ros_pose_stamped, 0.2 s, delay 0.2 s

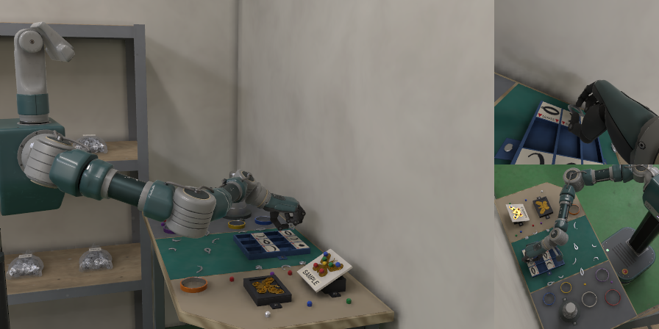R 732 -178 49, 35 -1 -94, 88 -35 33, 5, tips 18 32 106, 18 60 108, 6 44 64, -10 41 58, -21 41 52. Base. Camera -127 -1411 573, 48 85 -22, 87 -49 1
pose: {position: {x: 0.7323, y: -0.1783, z: 0.0493}, orientation: {x: 0.808, y: 0.561, z: 0.144, w: 0.107}}
gripper: {position: 0.0048}
thumb: {thumb_x: 0.0177, thumb_y: 0.0322, thumb_z: 0.1064}
index: {index_x: 0.0182, index_y: 0.0601, index_z: 0.1080}
middle: {middle_x: 0.0064, middle_y: 0.0439, middle_z: 0.0645}
ring: {ring_x: -0.0098, ring_y: 0.0414, ring_z: 0.0576}
little: {little_x: -0.0215, little_y: 0.0406, little_z: 0.0524}
base: {forward: 0.0000, left: 0.0000, turn_left: 0.000}

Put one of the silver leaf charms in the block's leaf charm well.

pose: {position: {x: 0.7181, y: -0.1594, z: 0.0490}, orientation: {x: 0.789, y: 0.593, z: 0.115, w: 0.112}}
gripper: {position: 0.0000}
thumb: {thumb_x: 0.0177, thumb_y: 0.0353, thumb_z: 0.1044}
index: {index_x: 0.0191, index_y: 0.0549, index_z: 0.1056}
middle: {middle_x: 0.0064, middle_y: 0.0447, middle_z: 0.0648}
ring: {ring_x: -0.0106, ring_y: 0.0428, ring_z: 0.0571}
little: {little_x: -0.0212, little_y: 0.0406, little_z: 0.0523}
base: {forward: 0.0002, left: 0.0000, turn_left: 0.000}
